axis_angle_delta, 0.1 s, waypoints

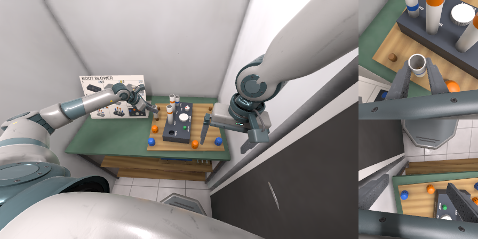R 353 -74 327, 0 0 -100, 0 100 0, 128. L 624 322 123, 44 -37 -82, -64 -77 0, 32. Camera 128 22 707, 61 16 -78, 26 -97 0

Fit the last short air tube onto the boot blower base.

right position: 0.0 0.0 0.0; rotation: 0.72 -0.70 -0.01 0.1
left position: -6.2 -2.4 6.1; rotation: 0.00 0.00 -1.00 6.4; gripper: 2.5
